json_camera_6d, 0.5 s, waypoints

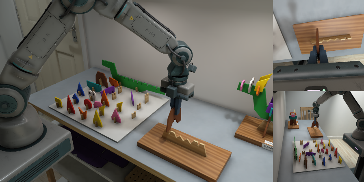R 143 73 883, 1 88 48, 77 30 -57, 5. Base. Camera 653, -2 -88 -48
{"arm": {"position": [0.143, 0.073, 0.883], "rotation": [0.644, -0.377, 0.666, 0.765, 0.303, -0.568], "gripper": 0.005}, "base": [0.000, 0.000, 0.000]}

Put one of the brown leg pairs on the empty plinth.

{"arm": {"position": [0.222, 0.112, 0.826], "rotation": [0.605, -0.392, 0.694, 0.796, 0.280, -0.536], "gripper": 0.000}, "base": [0.000, 0.000, 0.000]}
